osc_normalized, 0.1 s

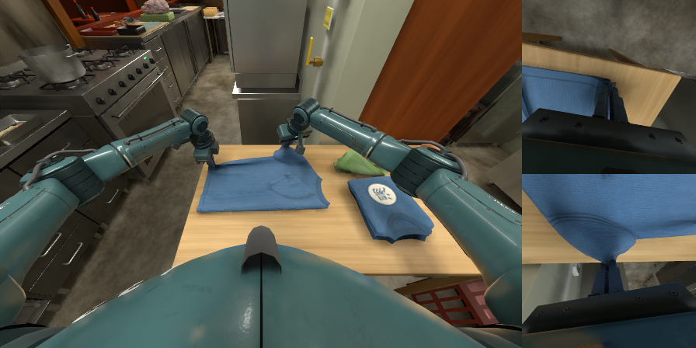R 656 -101 876, 43 13 -89, -30 95 0, 3. L 586 194 830, 15 0 -99, 99 -1 15, 5. Base. Head 0 49. Camera 108 0 1317, 66 0 -75, 0 -100 0

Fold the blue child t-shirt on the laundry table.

[-0.059, -0.004, 0.032, 0.014, -0.009, -0.034, 0.98, -0.011, 0.000, 0.016, -0.001, -0.034, -0.001, 0.88, 0.000, 0.000, 0.000, 0.000, 0.000]
